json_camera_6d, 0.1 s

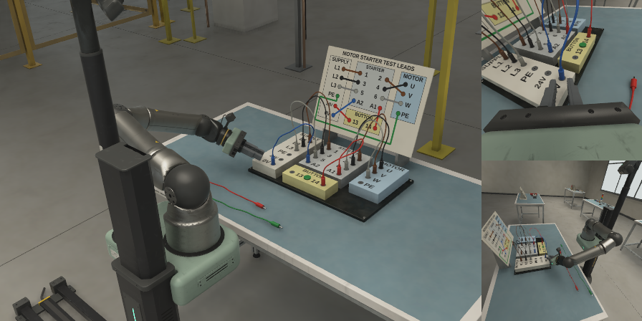R 65 -20 1974, 89 45 -1, -26 49 -83, 20. Base. Camera 1888, -7 -87 -49
{"arm": {"position": [0.065, -0.020, 1.974], "rotation": [0.366, -0.745, -0.558, -0.258, 0.495, -0.830], "gripper": 0.020}, "base": [0.000, 0.000, 0.000]}

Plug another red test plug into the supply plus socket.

{"arm": {"position": [0.038, -0.039, 1.971], "rotation": [0.479, -0.664, -0.574, -0.297, 0.493, -0.818], "gripper": 0.020}, "base": [0.000, 0.000, 0.000]}
